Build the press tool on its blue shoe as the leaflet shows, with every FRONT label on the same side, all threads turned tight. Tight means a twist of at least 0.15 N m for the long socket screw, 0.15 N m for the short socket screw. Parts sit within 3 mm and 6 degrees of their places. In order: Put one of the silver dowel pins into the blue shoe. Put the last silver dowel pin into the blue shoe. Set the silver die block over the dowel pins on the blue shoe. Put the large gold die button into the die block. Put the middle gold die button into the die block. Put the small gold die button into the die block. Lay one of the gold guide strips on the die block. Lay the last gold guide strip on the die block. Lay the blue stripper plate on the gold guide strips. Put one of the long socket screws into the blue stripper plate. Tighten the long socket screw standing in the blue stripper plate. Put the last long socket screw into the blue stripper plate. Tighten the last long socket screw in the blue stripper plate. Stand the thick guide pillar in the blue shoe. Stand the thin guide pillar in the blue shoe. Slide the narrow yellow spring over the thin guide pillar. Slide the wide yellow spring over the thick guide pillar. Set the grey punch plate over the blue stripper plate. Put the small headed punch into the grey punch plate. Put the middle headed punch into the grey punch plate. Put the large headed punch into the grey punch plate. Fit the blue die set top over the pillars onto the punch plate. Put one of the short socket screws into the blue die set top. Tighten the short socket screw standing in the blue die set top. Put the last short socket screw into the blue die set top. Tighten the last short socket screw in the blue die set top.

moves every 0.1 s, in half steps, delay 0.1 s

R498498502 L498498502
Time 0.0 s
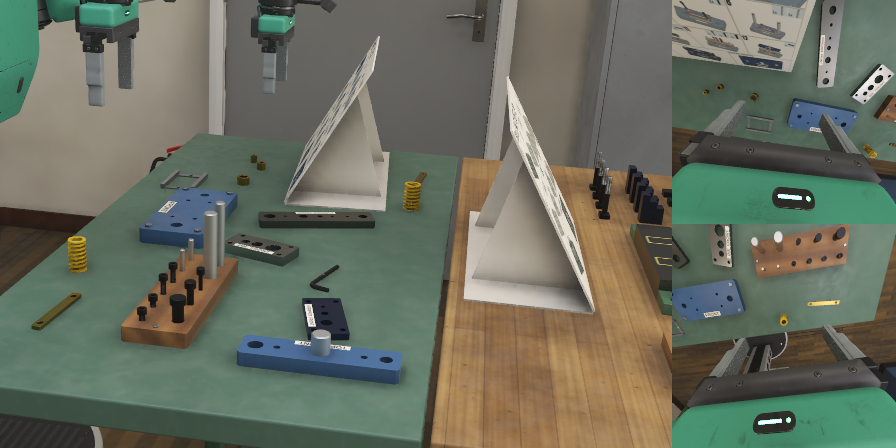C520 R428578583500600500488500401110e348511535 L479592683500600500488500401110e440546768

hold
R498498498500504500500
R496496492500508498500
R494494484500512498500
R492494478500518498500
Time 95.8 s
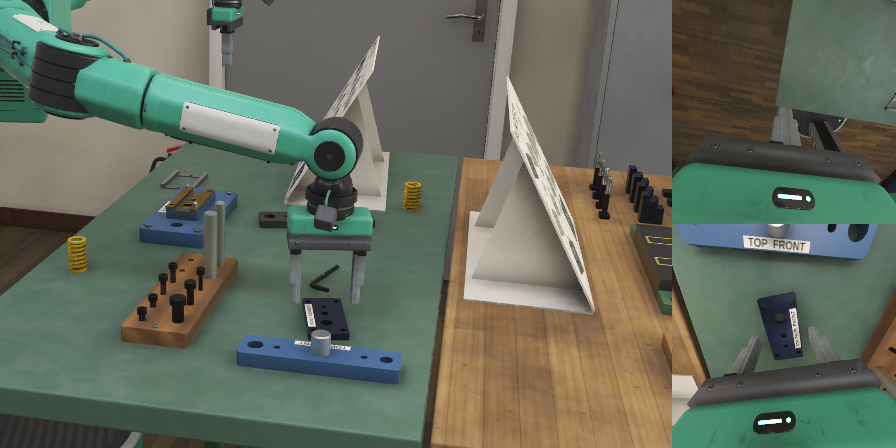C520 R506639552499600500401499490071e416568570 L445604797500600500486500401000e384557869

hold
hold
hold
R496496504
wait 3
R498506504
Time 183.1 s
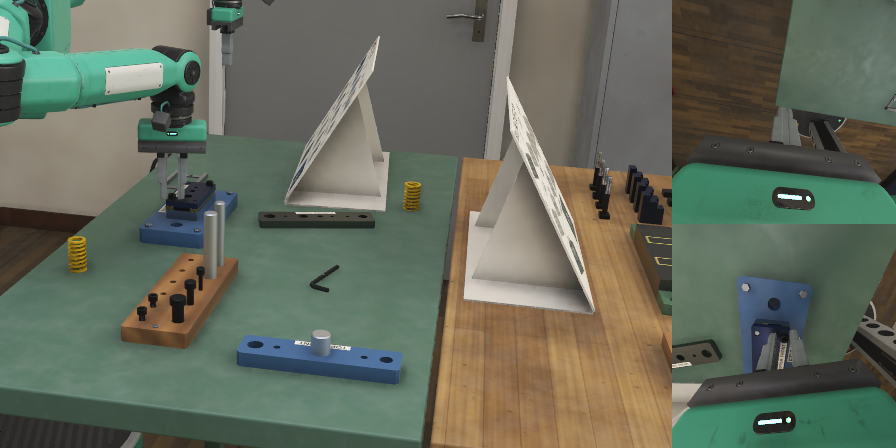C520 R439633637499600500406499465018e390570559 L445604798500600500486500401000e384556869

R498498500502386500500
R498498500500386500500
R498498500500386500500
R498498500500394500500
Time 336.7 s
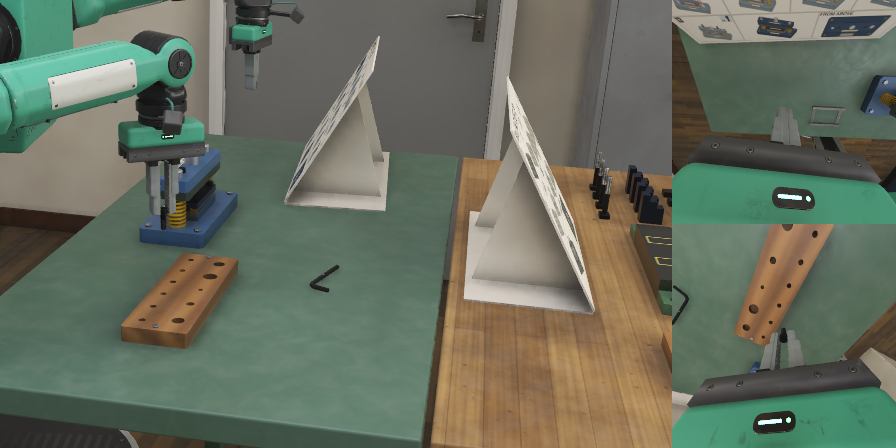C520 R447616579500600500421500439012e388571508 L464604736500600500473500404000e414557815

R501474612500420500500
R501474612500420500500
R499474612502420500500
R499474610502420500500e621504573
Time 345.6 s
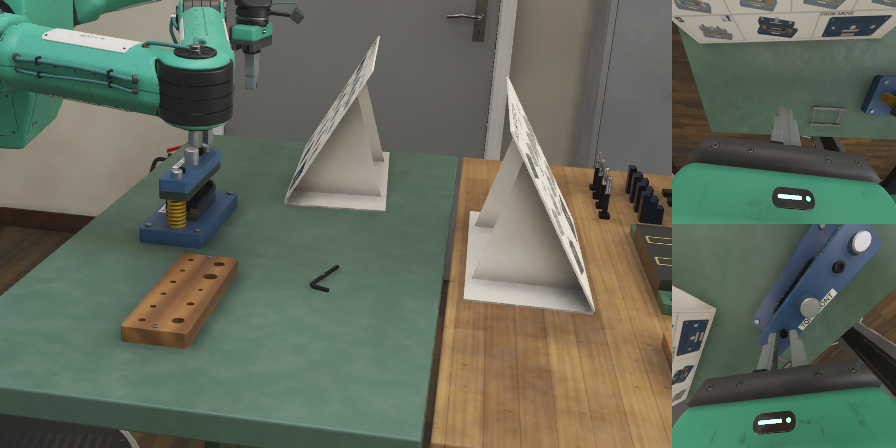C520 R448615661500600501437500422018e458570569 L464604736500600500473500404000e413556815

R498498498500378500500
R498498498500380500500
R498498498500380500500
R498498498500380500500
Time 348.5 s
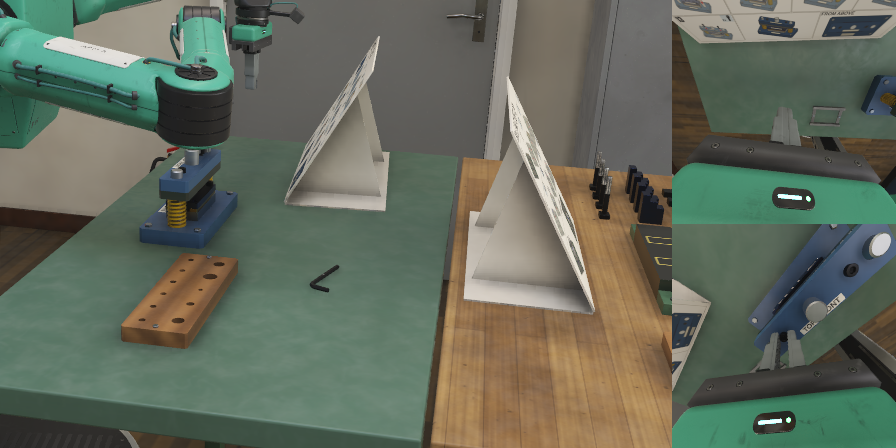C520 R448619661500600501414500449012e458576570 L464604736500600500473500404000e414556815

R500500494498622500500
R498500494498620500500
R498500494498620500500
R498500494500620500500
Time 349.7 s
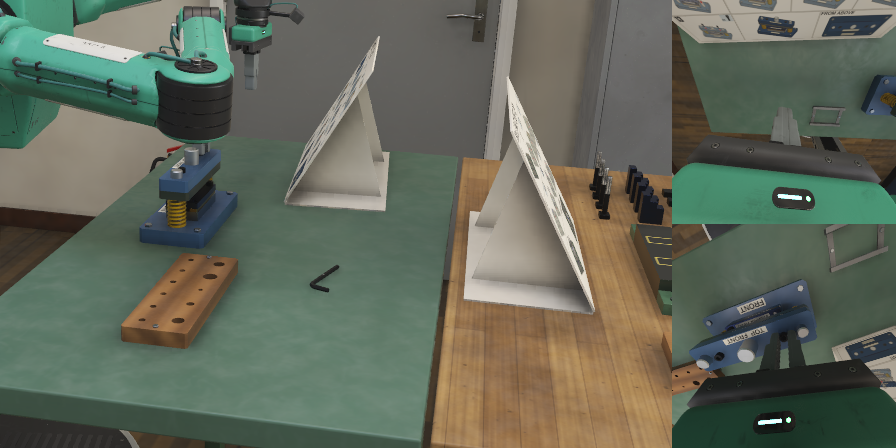C520 R449619661500600500552500586012e458574569 L464604736500600500473500404000e413556815

R496500498500598500500
R496500498500570500500
R496500498500534500500
R496500498500510500510
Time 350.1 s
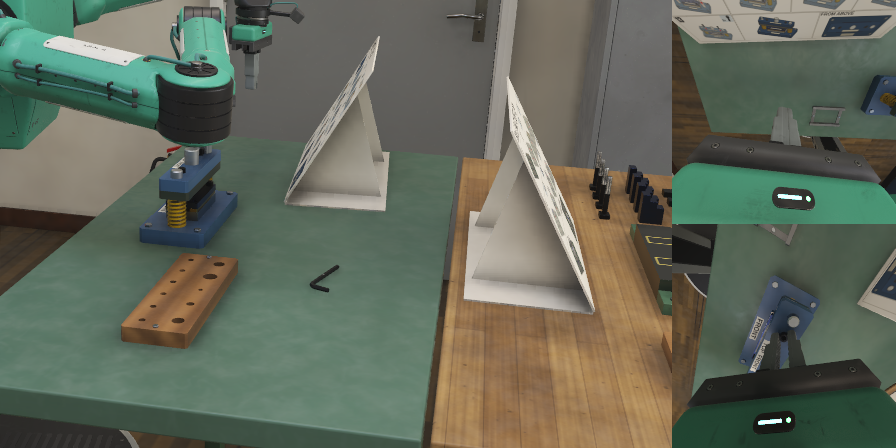C520 R448619661499600500592501540012e458575570 L464604736500600500473500404000e413556815

R496500498500500500506
hold
R498498498500500500500
R498490498500496500500
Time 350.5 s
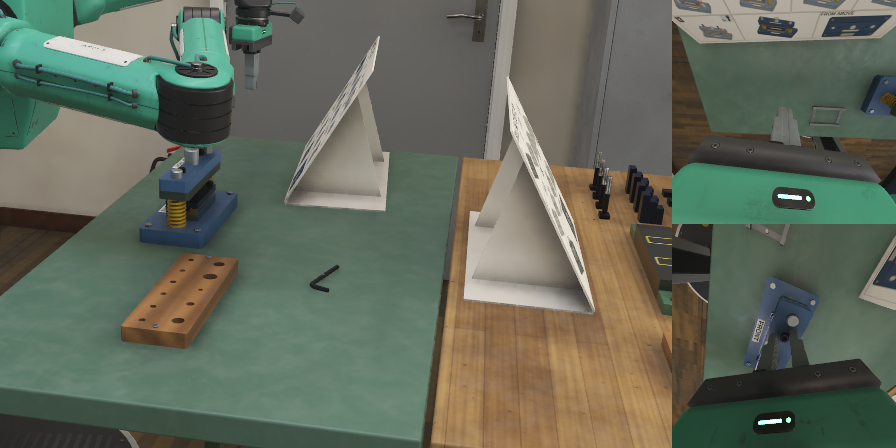C520 R448619661499600500592501539018e458575570 L464604736500600500473500404000e413556815

R498478498500486500500
R498476498500456500500
R500484498500416500500
R498494498500390500500
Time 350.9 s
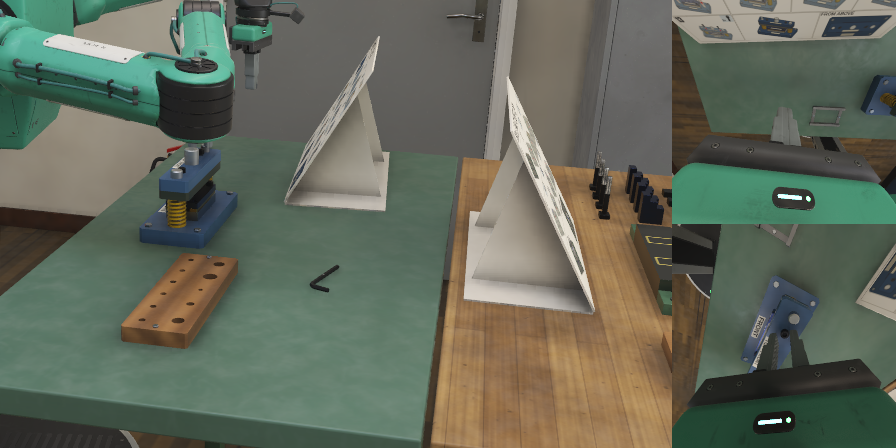C520 R448616661499600500581501558018e458573570 L464604736500600500473500404000e413556815

R498498500500382500500e500496500
R498500500500380500500
R498500498500380500500
R498500498500380500500
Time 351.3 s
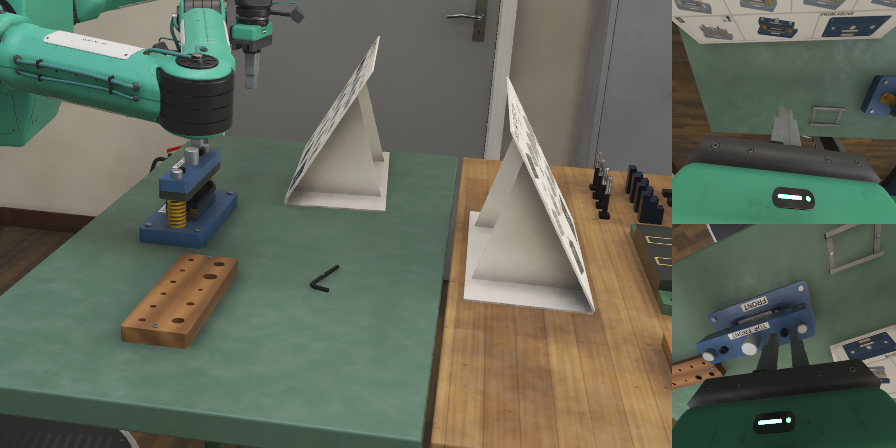C520 R448615661499600500508500600018e458573570 L464604736500600500473500404000e413556815

R498498498500378500500
R498498498502378500500
R498498498502380500500
R498498498500380500500
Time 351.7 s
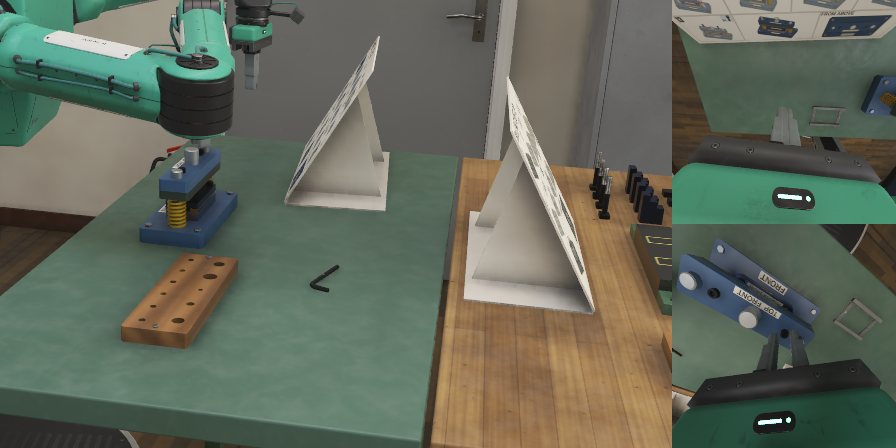C520 R448615661499600500428500569018e458573570 L464604736500600500473500404000e413556815

R498498498500380500500
R498500498500380500500
R498500498500380500500
R498498498500380500500
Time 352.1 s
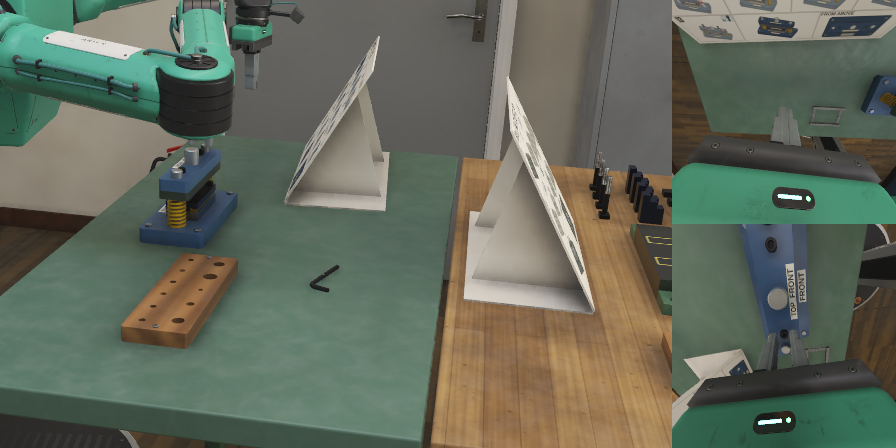C520 R448615661500600500401500488018e458573570 L464604736500600500473500404000e413556815

R498498498500380500500
R498498498500380500500
R498498498500378500500
R498498498500378502500
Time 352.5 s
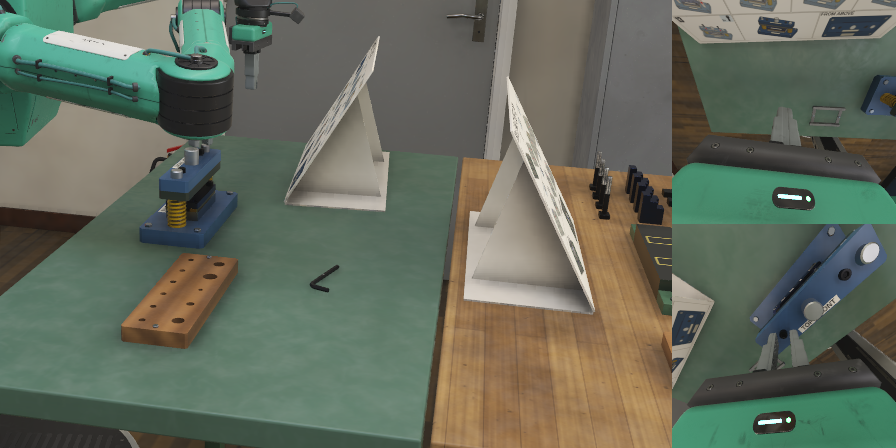C520 R448615661500600500446500416018e458573570 L464604736500600500473500404000e413556815

R498498498500380502500
R498500500500380500500
R498500500502380500500
R498498498500380500500
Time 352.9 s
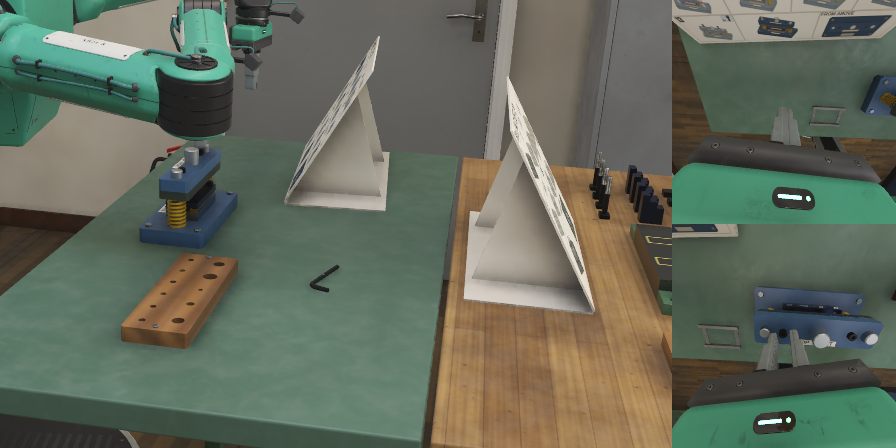C520 R448615661499600500531501405018e458573570 L464604736500600500473500404000e413556815

R498498498500380500500
R498506498500400500500
R498520498500438500500
R498522498500472500500
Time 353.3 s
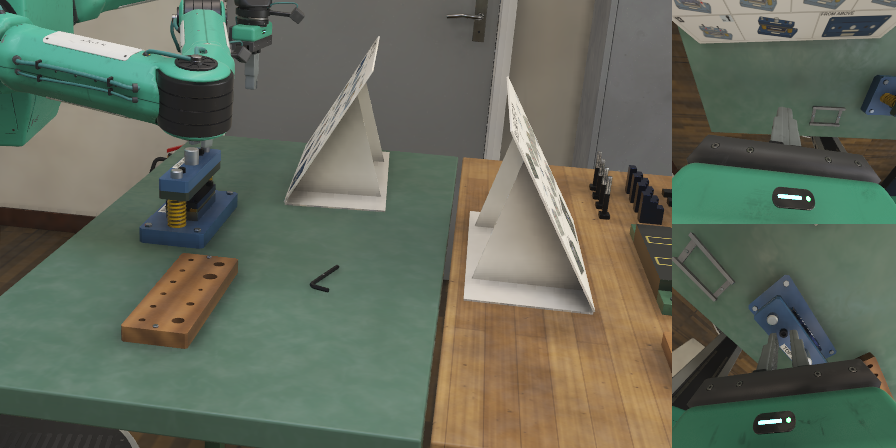C520 R448616661499600500589501454018e458574570 L464604736500600500473500404000e413556815

R498512498500490500500
hold
hold
R496498498500500500482
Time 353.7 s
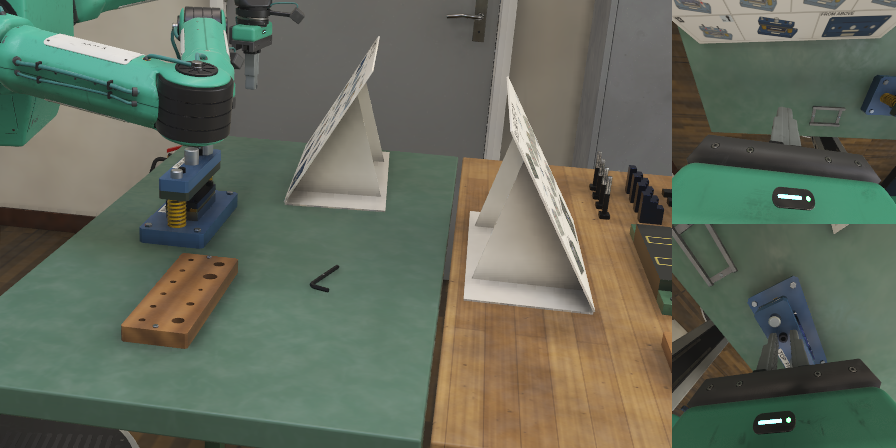C520 R448619661499600500592501461018e458575570 L464604736500600500473500404000e413556815

hold
R498498498
hold
R498498498500506500500
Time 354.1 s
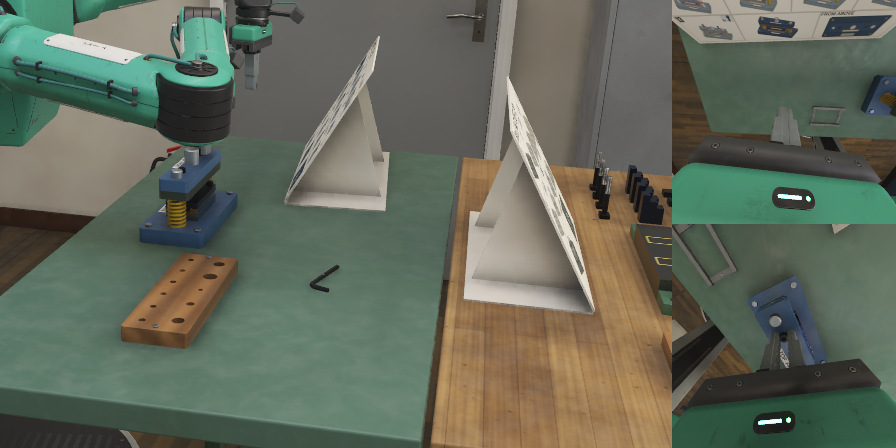C520 R448619661499600500592501461012e458575570 L464604736500600500473500404000e413556815

R498498498500536500500
R498498498500570500500
R498498498500598498500
R500498498500612498500
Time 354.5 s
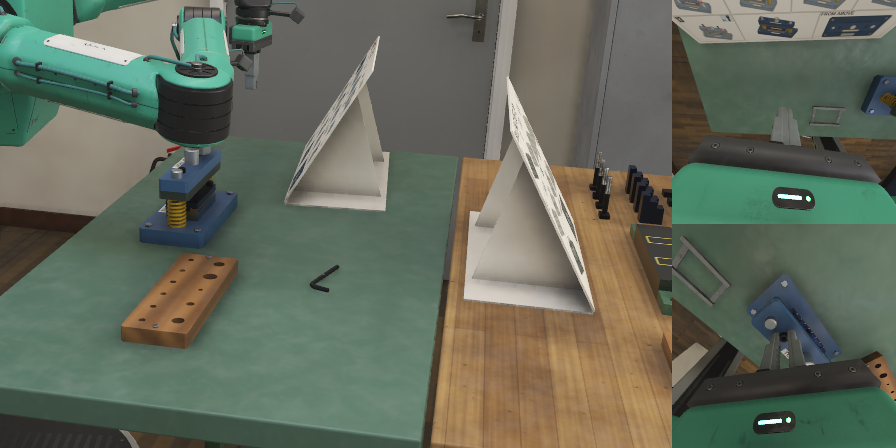C520 R448619661499600500566501424012e458576570 L464604736500600500473500404000e413556815

R500498498500618500500
R500498498500620500500
R500498496500620498500
R500498496500620498500
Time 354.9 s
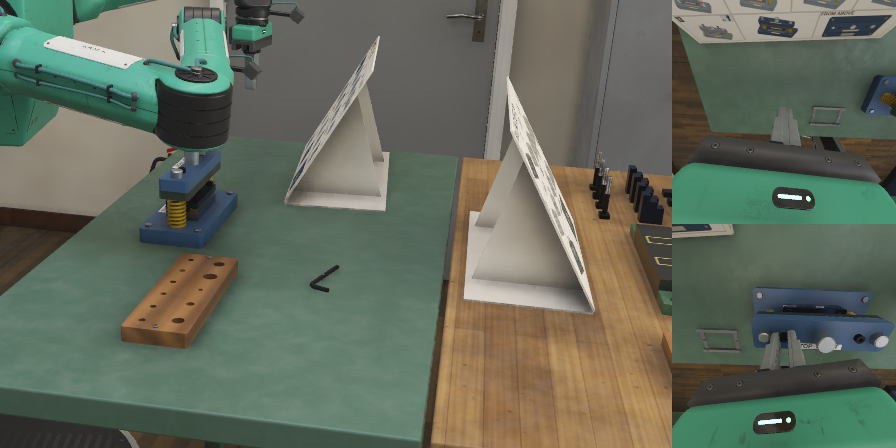C520 R448619661499600501485500401012e457577570 L464604736500600500473500404000e413556815

R500498496500620498500
R500498496500620500500
R500498494500620500500
R500498494500620498500e502474496
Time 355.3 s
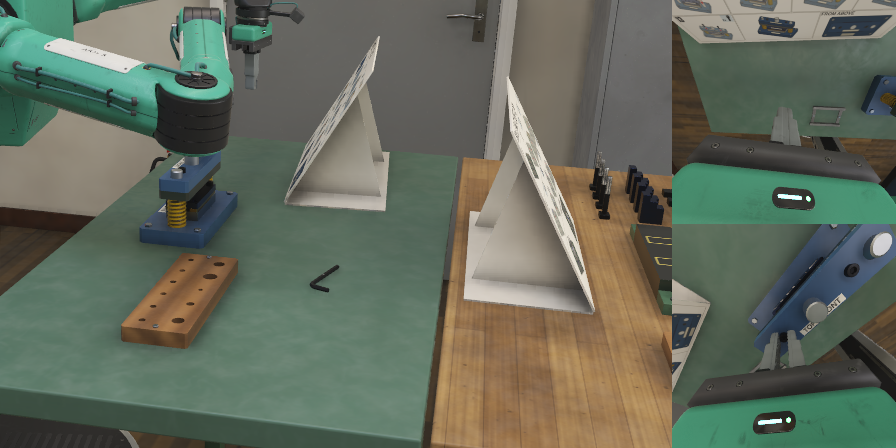C520 R448619661499600501414500449012e457579570 L464604736500600500473500404000e413556815

R498498494498620498500e504462496
R498498494498622500500
R498498494498620500500
R498498494498620500500
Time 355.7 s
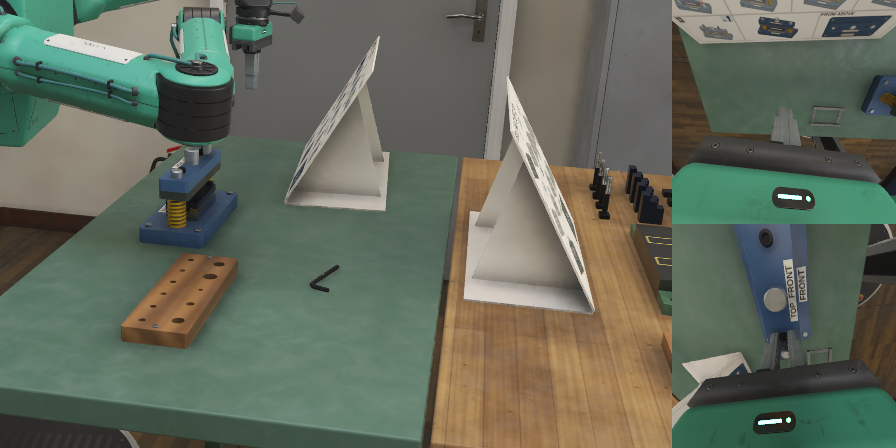C520 R448619661500600501406500534012e458575570 L464604736500600500473500404000e414556815

R498498494500620500500
R496498494500620500500
R496498494498620500500
R496498494498620500500
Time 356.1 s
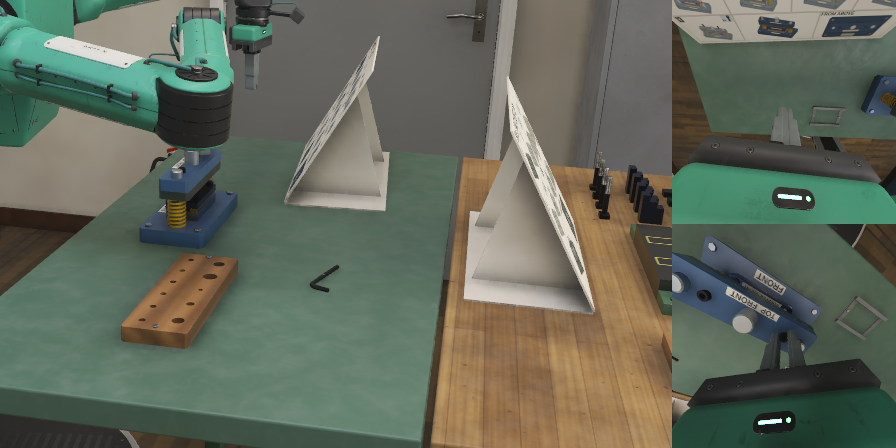C520 R448619661500600501466499594012e458577570 L464604736500600500473500404000e413556815

R496498494498620500500
R496498496500620502500
R496498496500620502500
R496498496500618500500
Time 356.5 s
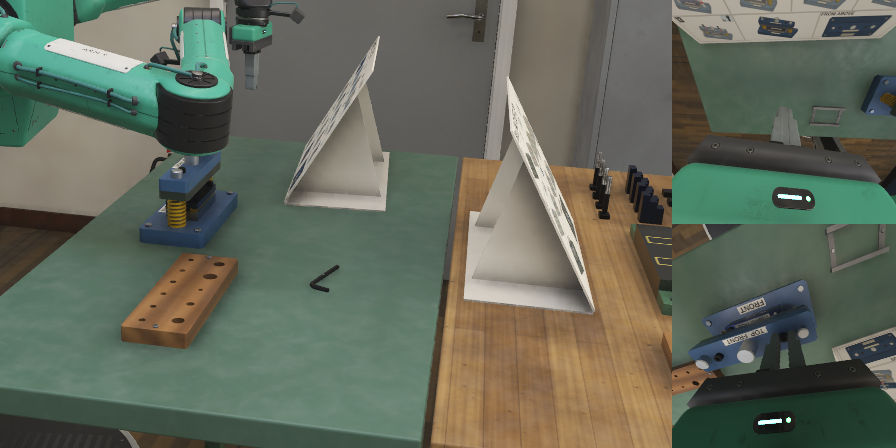C520 R448619661499600501551500586012e457579570 L464604736500600500473500404000e413556815

R496498496498606500500
R496498498498588500500e502498502
R496498498500552500500
R496498498500520500510
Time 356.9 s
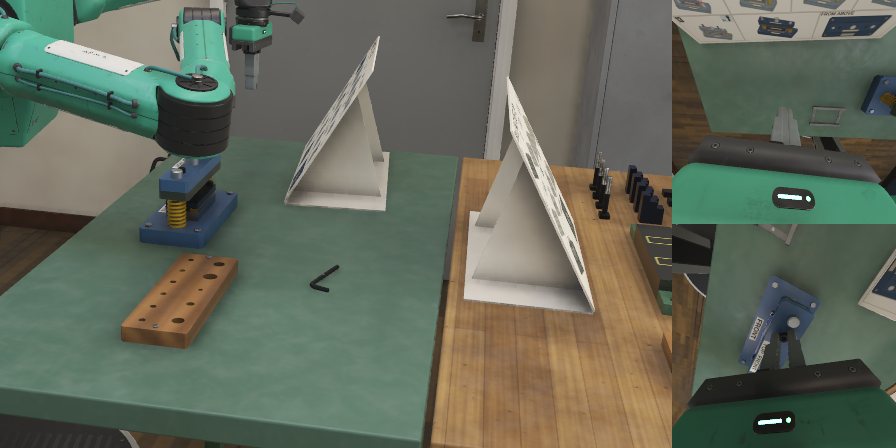C520 R448619661500600500592500540012e457579570 L464604736500600500473500404000e413556815

R496498498500504500506
R498496498500498500500
R498486498500488500500
R498474498500474500500e504464498
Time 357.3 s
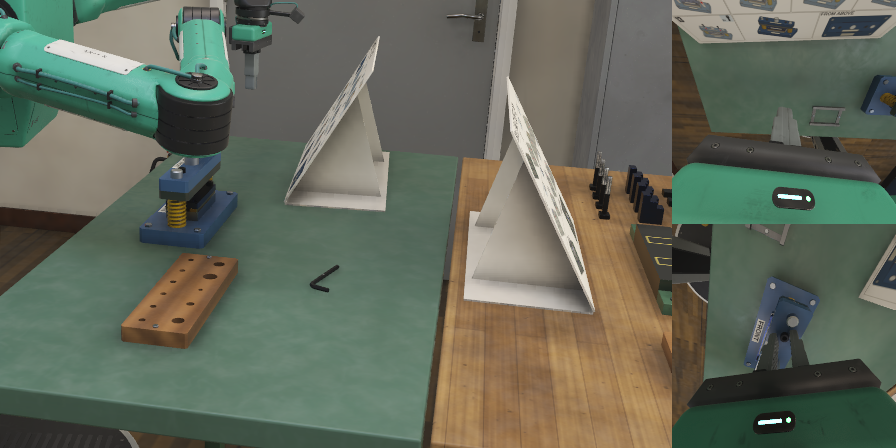C520 R448618661499600500591501541018e458578570 L464604736500600500473500404000e413556815

R498480498500438500500e504450494
R498490498500402500500
R498498498500384500500
R498498498500380502500
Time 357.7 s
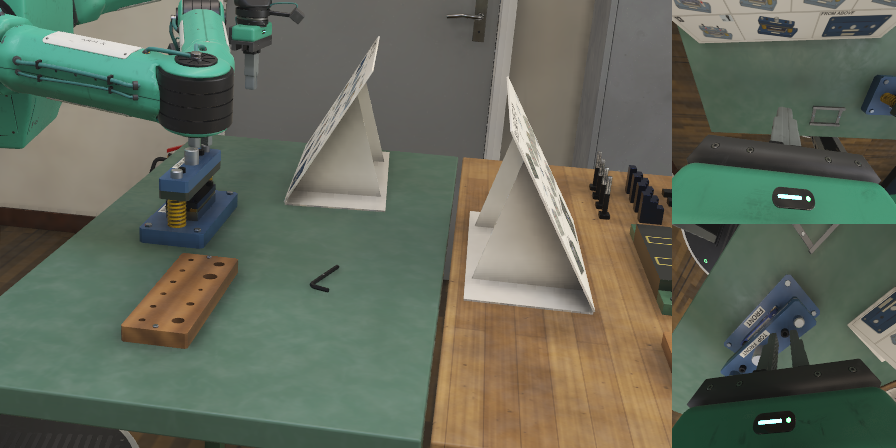C520 R448616661500600500550500586018e458572570 L464604736500600500473500404000e413556815

R498500498500378500500
R498498498500378500500
R498498498500380500500e498496498
R498498498500380500500
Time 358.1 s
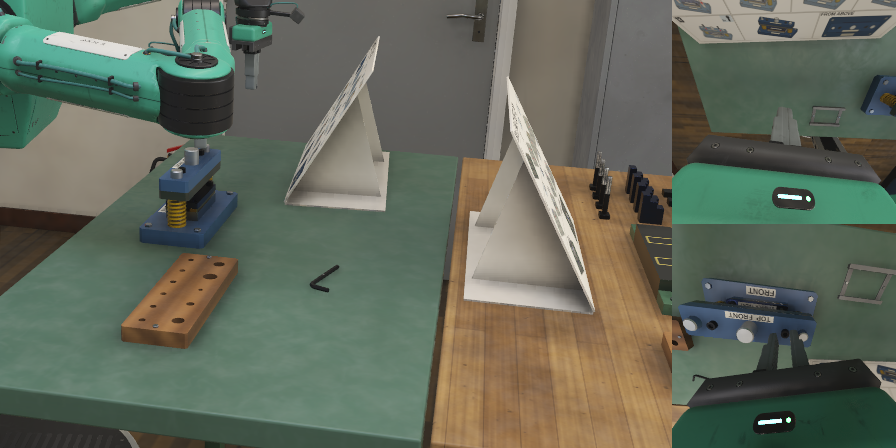C520 R448615661500600499465500594018e458572570 L464604736500600500473500404000e413555815

R498500498502380500500
R498502498502380500500
R498498500500380500500
R498498500500380500500
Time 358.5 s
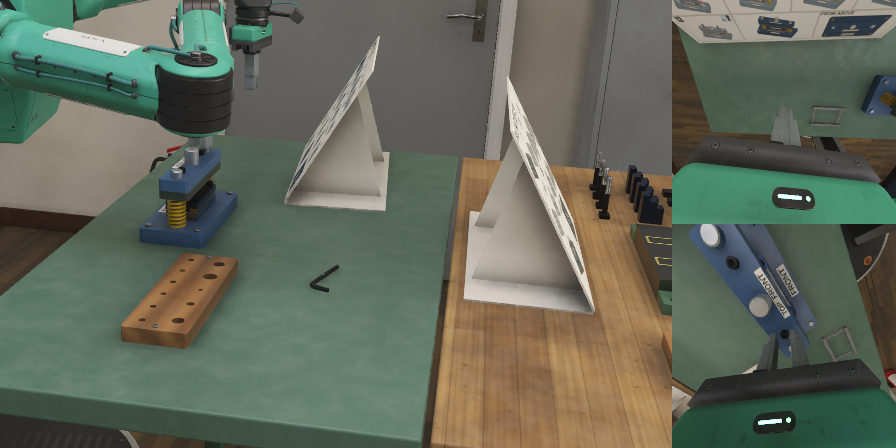C520 R448616661500600500405500532018e458572570 L464604736500600500473500404000e413555815

R498498498500378500500
R498498498500378500500
R498498498500380500500
R498498498500380500500
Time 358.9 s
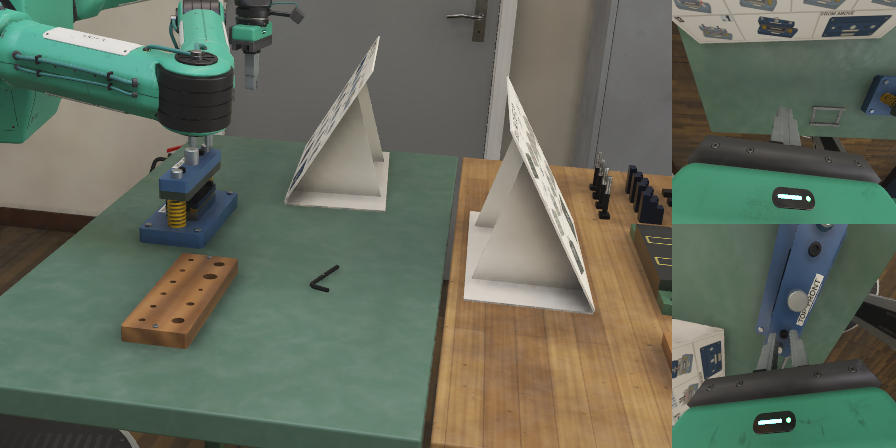C520 R448616661500600500415500447018e458571570 L464604736500600500473500404000e413555815

R498498498500380500500
R498498498500380500500
R498498498500380500500
R498498498500380500500
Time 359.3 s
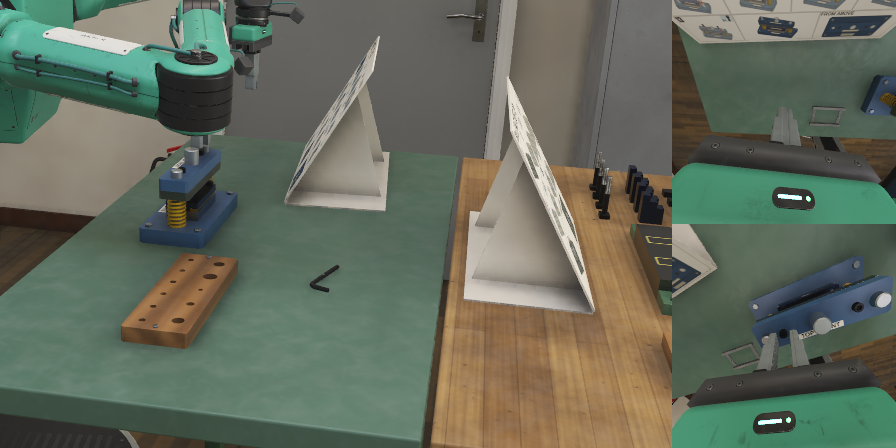C520 R448616661500600501487501401018e458571569 L464604736500600500473500404000e413555815

R498498498500380500500
R498498498500380500500
R498500498500378500500
R498502498500386500500
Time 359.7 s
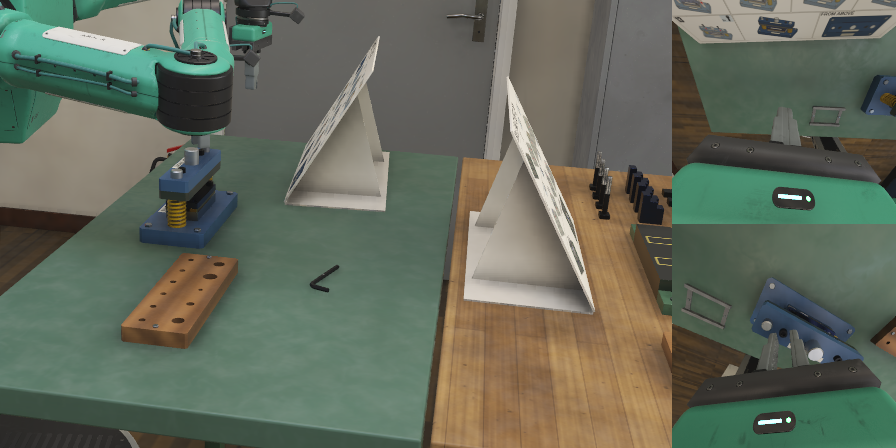C520 R448616661499600501569501427018e458571569 L464604736500600500473500404000e413555815

R498512498500420500500
R498522498500456500500
R498518498500482500500
hold
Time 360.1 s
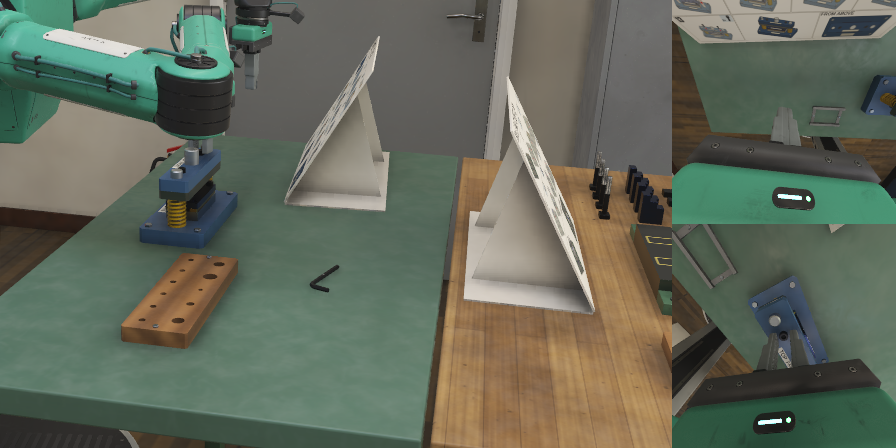C520 R448619661499600500592501460018e458573569 L464604736500600500473500404000e413555815

hold
hold
R498500498500500500482
hold
hold
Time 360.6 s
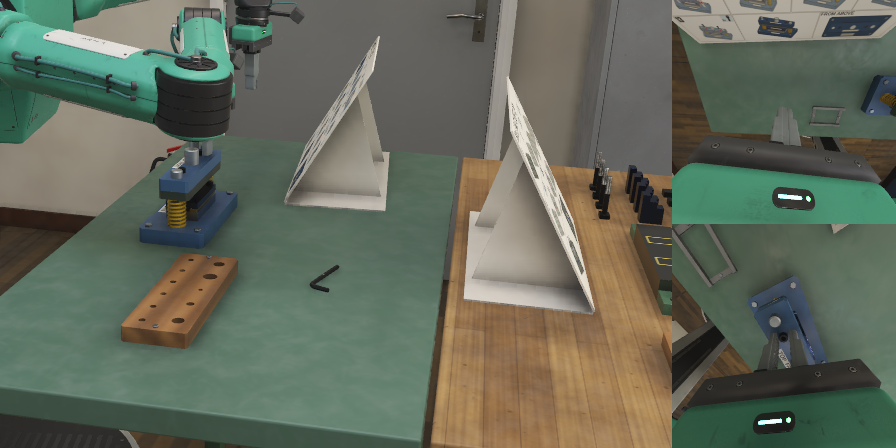C520 R448619661499600500592501460012e458573569 L464604736500600500473500404000e413555815

R498498498
R498498498500518500500
R498498498500552500500
R498498498500584500500
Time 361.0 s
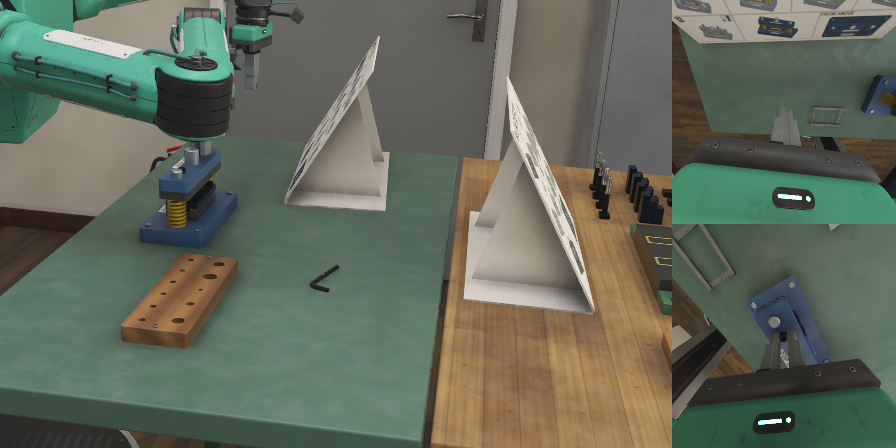C520 R448619661499600500584501445011e458573569 L464604736500600500473500404000e413555815

R500498498500606500500
R500498498500616500500
R500498498500620500500
R500498498500620498500
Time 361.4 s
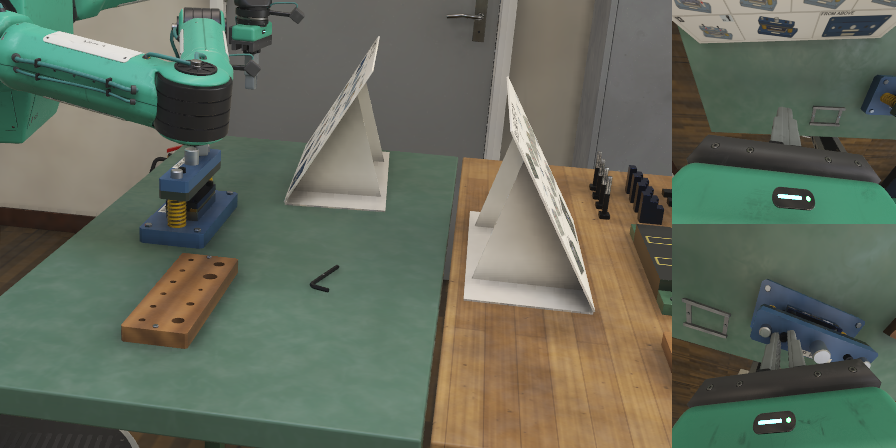C520 R448619661499600501517501402011e457575569 L464604736500600500473500404000e413555815

R500498496500620498500
R500498496500620500500
R500498496500622500500
R500498494500622500500
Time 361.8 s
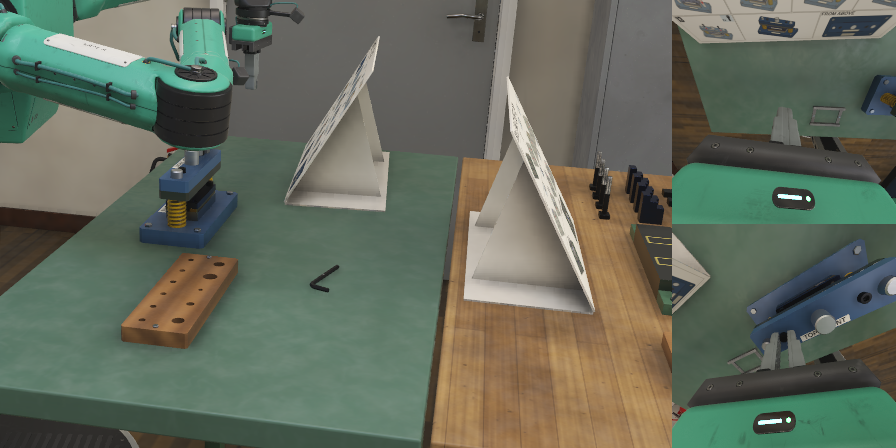C520 R448619661499600501435500424011e457577570 L464604736500600500473500404000e413555815

R500498494498620500500
R500498494498620500500
R498498494498620500500
R498498494498620500500e500498500
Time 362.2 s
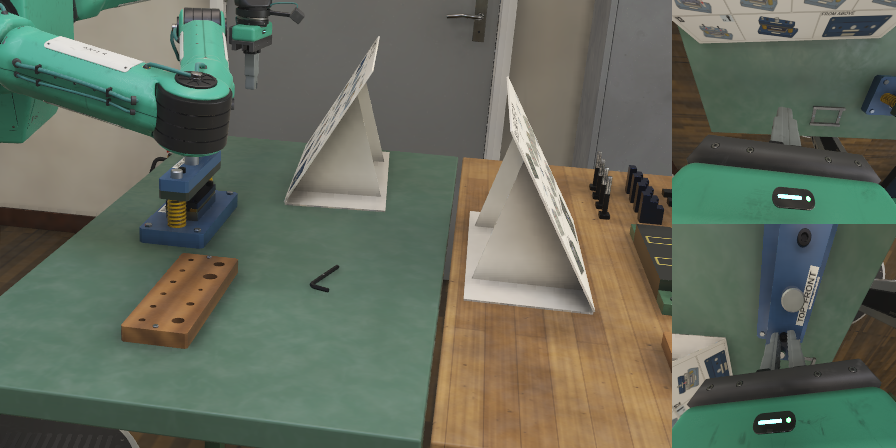C520 R448619661499600501400499502011e457579570 L464604736500600500473500404000e413555815

R498498494498620500500e504468496
R498498494498620500500
R496498494498620500500
R496498494498620500500
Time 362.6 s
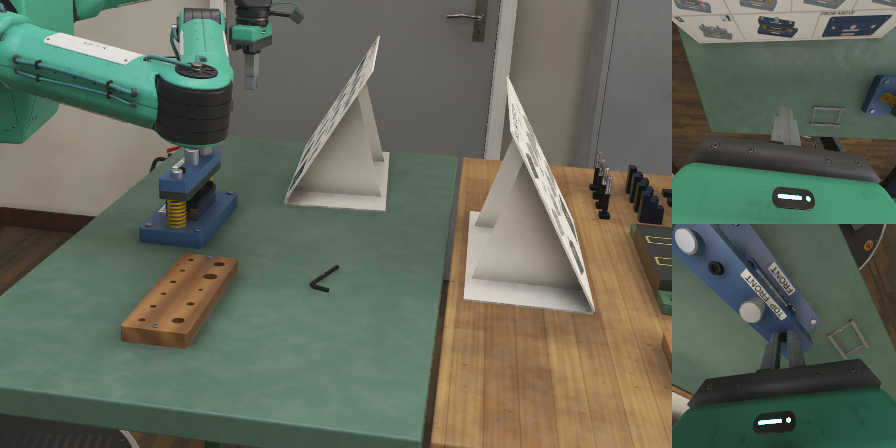C520 R448620661500600501438499578011e457576569 L464604736500600500473500404000e413555815

R496498494498620500500
R496498494498620500500e500504500
R496498494498620500500
R494498496500620502500
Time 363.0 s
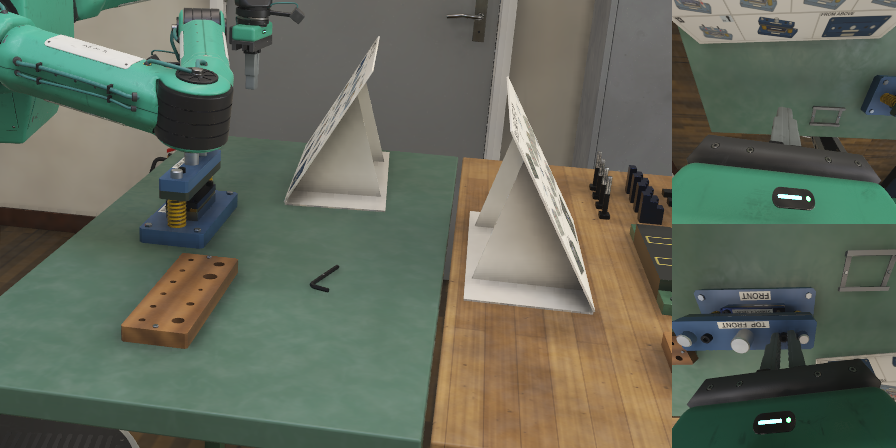C520 R449620661500600500521500598011e457577570 L464604736500600500473500404000e413555815

R494498496500620502500
R496498496500612502500
R496498498500598500500
R496498498498570500500
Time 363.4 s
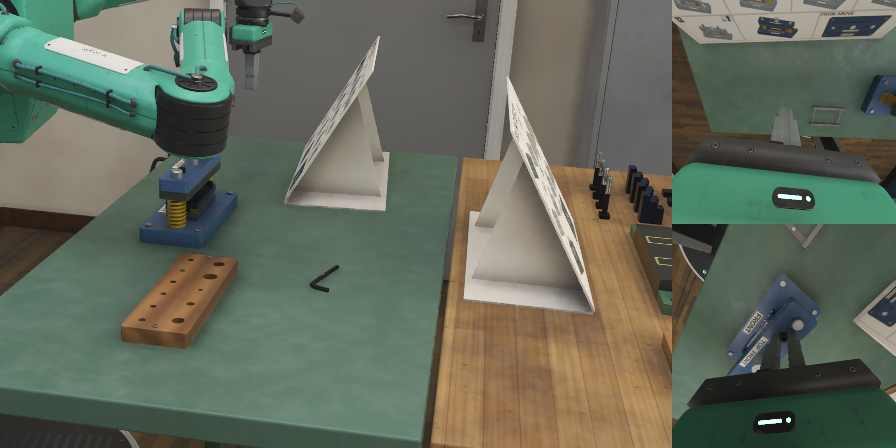C520 R448620661500600500585500552011e457580570 L464604736500600500473500404000e413555815

R496498498500534500500
R496498498500510500510
R496498498500500502507
hold
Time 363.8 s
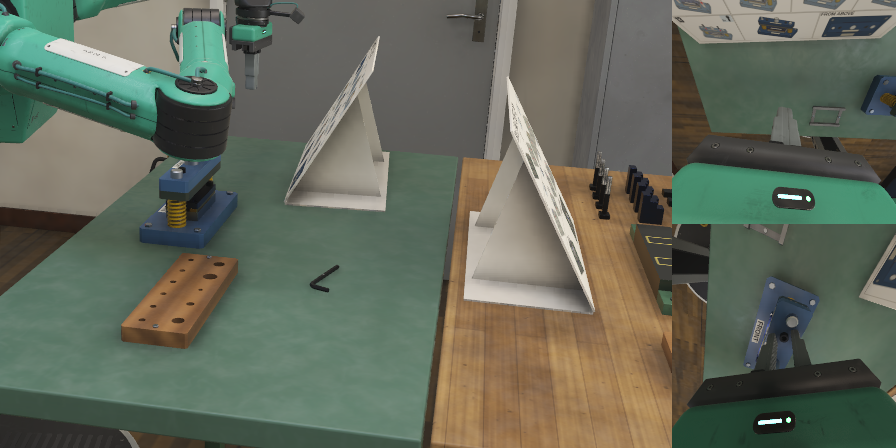C520 R448620661499600500592501538020e457580570 L464604736500600500473500404000e413555815

hold
R498492498500494498500
R498478498500486498500e504474498
R498474498500458500500e506448496
